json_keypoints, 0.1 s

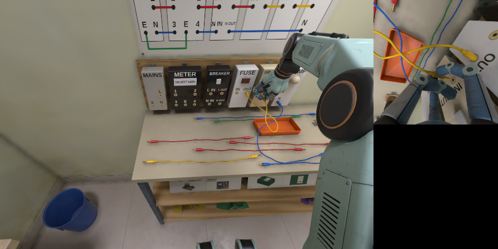R 611 -171 127, 26 1 -97, 97 0 26, 18, tips 0 28 103, 11 2 132, -11 1 132. Base. Camera 75 206 535, 70 -4 -72, -6 -100 0
{"arm": {"points": [579.9, -171.5, 243.3, 592.9, -170.6, 122.5, 629.7, -170.8, 132.5], "thumb": [0.0, 28.5, 102.6], "index": [11.4, 2.3, 132.0], "middle": [-11.1, 1.4, 131.8]}, "base": [0.0, 0.0, 0.000]}

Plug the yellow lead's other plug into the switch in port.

{"arm": {"points": [587.8, -174.5, 245.5, 606.6, -173.2, 126.5, 629.5, -172.9, 132.4], "thumb": [0.0, 28.4, 102.7], "index": [-0.3, 0.9, 125.3], "middle": [0.7, 0.5, 125.0]}, "base": [0.0, 0.1, 0.000]}
